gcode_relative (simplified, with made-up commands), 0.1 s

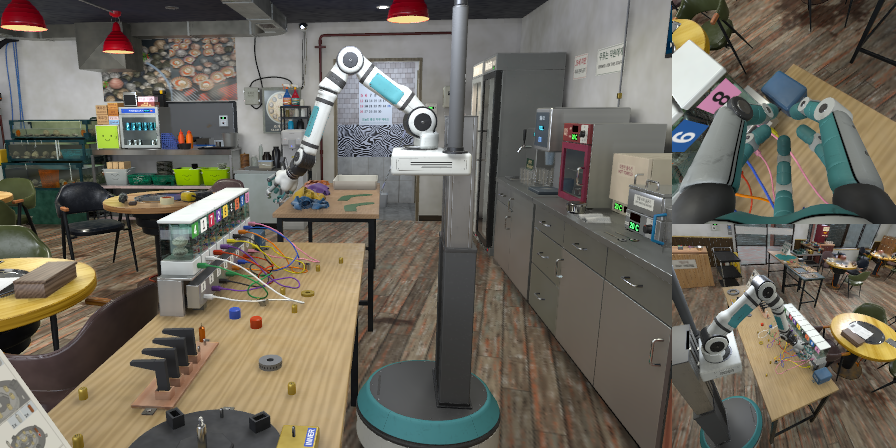R 660 -44 1085, 62 -46 -64, -69 6 -72, 33, tips 0 -25 147, 23 -7 146, 14 20 146, -14 20 147, -24 -7 147. Base. Camera 137 2084 1418, 12 -97 -21, -99 -12 -1

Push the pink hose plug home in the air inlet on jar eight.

G91 G1 X-12.0 Y-10.2 Z11.8 A1.2 B0.4 C1.3 S32.9
